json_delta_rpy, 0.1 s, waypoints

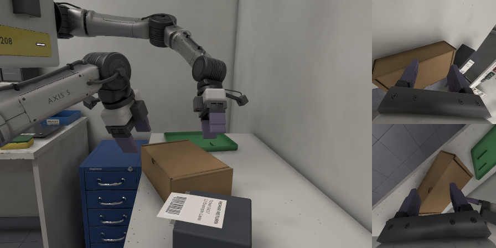R 437 -109 911, 20 40 -90, 14 89 43, 65. L 619 -26 912, 12 -44 -89, 27 -84 46, 64. Base. Camera 621 -644 1084, -12 96 -24, 99 13 3

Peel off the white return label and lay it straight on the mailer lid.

{"right": {"position": {"x": 5.8, "y": -28.1, "z": 9.3}, "rotation": {"roll": 3.9, "pitch": -6.7, "yaw": -16.8}, "grip": 0.26}, "left": {"position": {"x": -32.4, "y": -17.4, "z": 15.5}, "rotation": {"roll": 6.5, "pitch": 0.4, "yaw": 11.0}, "grip": 0.26}, "base": {"forward": 0.2, "left": 0.1, "turn_left": 0.0}}
